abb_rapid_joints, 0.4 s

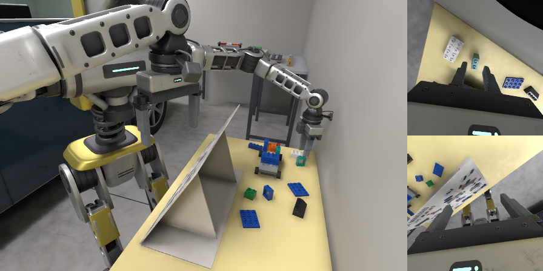R joints 100 22 -75 110 -74 104 -88, 340 -35 321, 0 0 -100, 0 -100 0, 110. L joints 79 74 -100 70 94 -69 38, 413 549 72, 0 0 -100, 69 -72 0, 36. Torso joints 409. Base. Camera 690 -303 532, -62 64 -45, 71 70 3
T_ROB_R: MoveAbsJ [100.0,21.8,-75.4,110.3,-74.5,103.6,-88.3], vmax, fine, tool0;
T_ROB_R: g_MoveTo 110.0;
T_ROB_L: MoveAbsJ [78.9,74.5,-100.1,69.7,94.4,-69.5,38.4], vmax, fine, tool0;
T_ROB_L: g_MoveTo 36.4;
Set_torso [408.8];
Set_base [0.0,0.0,0.0];

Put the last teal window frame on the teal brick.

T_ROB_R: MoveAbsJ [100.0,21.7,-75.4,110.2,-74.5,103.6,-88.4], vmax, fine, tool0;
T_ROB_L: MoveAbsJ [76.7,73.2,-100.5,68.1,94.9,-67.1,38.0], vmax, fine, tool0;
Set_base [-0.2,0.1,0.0];
